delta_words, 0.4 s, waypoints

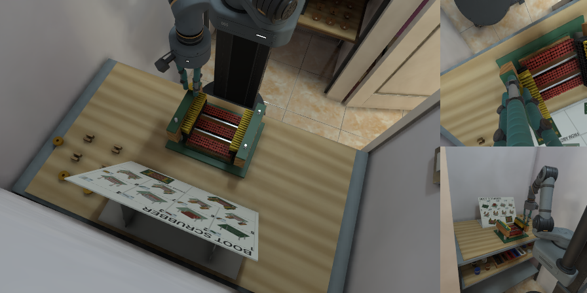R -44 691 506, 0 100 0, 99 0 -11, 28. Base. Camera 838, 5 91 41, 100 -5 0

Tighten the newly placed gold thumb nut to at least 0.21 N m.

R right 1 cw 40 close 10
